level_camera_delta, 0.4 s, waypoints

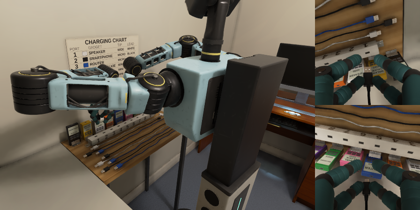R -136 422 927, -15 95 28, -54 16 -83, 13, tips 19 -14 131, 19 14 131, -19 10 129, -19 -13 130. L -233 424 751, -23 95 19, -83 -10 -55, 17, tips 19 17 131, 19 -16 131, -19 -12 130, -19 15 131. Base. Camera 579, 2 42 91, 100 -5 0

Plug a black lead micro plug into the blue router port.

R574508522503468452500t500500500i500500501m500485492r500516493 L507520477478534499501t500499500i500500500m500512494r500487495 B500500500
